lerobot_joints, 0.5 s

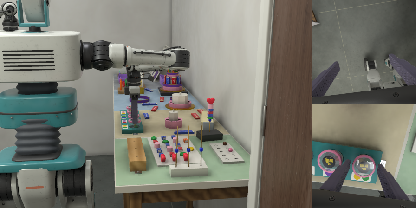R joints 58 82 -72 121 -101 80 -52, 348 -377 59, 0 0 -100, -100 0 0, 70. L joints 120 42 -95 106 -65 98 -115, 406 172 312, 0 0 -100, 0 -100 0, 128. Torso joints 375. Base. Camera -1341 -281 556, 96 -11 -24, -12 -99 0
{"right_j1.pos": 58.0, "right_j2.pos": 82.2, "right_j3.pos": -72.2, "right_j4.pos": 120.6, "right_j5.pos": -100.9, "right_j6.pos": 80.2, "right_j7.pos": -51.5, "right_grip.pos": 55, "left_j1.pos": 119.7, "left_j2.pos": 41.6, "left_j3.pos": -95.1, "left_j4.pos": 105.5, "left_j5.pos": -64.6, "left_j6.pos": 98.1, "left_j7.pos": -115.1, "left_grip.pos": 100, "t1.pos": 374.8, "forward.pos": 0.0, "left.pos": 0.0, "turn_left.pos": 0.0}

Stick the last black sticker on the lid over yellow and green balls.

{"right_j1.pos": 58.0, "right_j2.pos": 82.2, "right_j3.pos": -72.2, "right_j4.pos": 120.6, "right_j5.pos": -100.9, "right_j6.pos": 80.2, "right_j7.pos": -51.1, "right_grip.pos": 41, "left_j1.pos": 119.7, "left_j2.pos": 41.6, "left_j3.pos": -95.1, "left_j4.pos": 105.5, "left_j5.pos": -64.6, "left_j6.pos": 98.1, "left_j7.pos": -115.1, "left_grip.pos": 100, "t1.pos": 374.8, "forward.pos": -0.1, "left.pos": 0.0, "turn_left.pos": 0.0}
